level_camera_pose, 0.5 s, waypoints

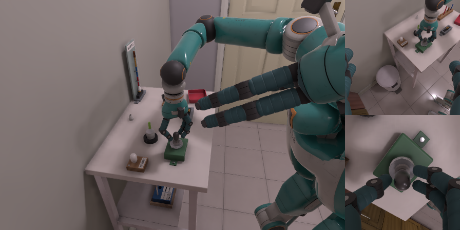R -6 502 584, 1 100 1, 87 -1 50, 28, tips 0 -23 145, 12 22 147, -12 21 146. L 98 160 262, -53 61 59, 79 10 60, 126, tips 0 75 145, 12 -74 147, -12 -74 147. Base. Camera 584, -2 58 81, 100 4 0
R498626396501600501587499550028t500500500i500500500m500500500 L525540315447561559579510560126t500500500i500500500m500500500 B500500500

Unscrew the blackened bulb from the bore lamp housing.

R498625396501600500578499438027 L524540315447561559579510560126
